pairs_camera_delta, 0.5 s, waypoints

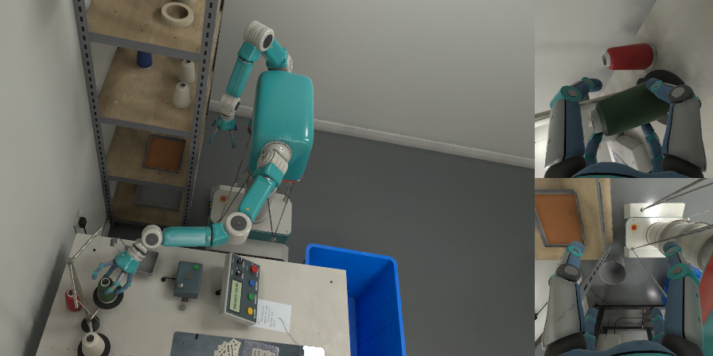R -199 -194 2063, -20 56 80, 65 69 -32, 126, tips 0 -73 123, 72 0 123, 0 72 123, -72 0 123. L -531 350 1513, -69 73 -6, -38 -29 88, 81, tips 0 48 123, 47 0 123, 0 -47 123, -47 0 123. Camera 2443, 20 -57 -80

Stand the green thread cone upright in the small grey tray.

R: position x=+0 y=+0 z=+0 | L: position x=+0 y=+0 z=+0 grip=-36 thumb thumb_x=+0 thumb_y=-13 thumb_z=-1 index index_x=-23 index_y=+0 index_z=-4 middle middle_x=+0 middle_y=+24 middle_z=-4 ring ring_x=+24 ring_y=+0 ring_z=-4
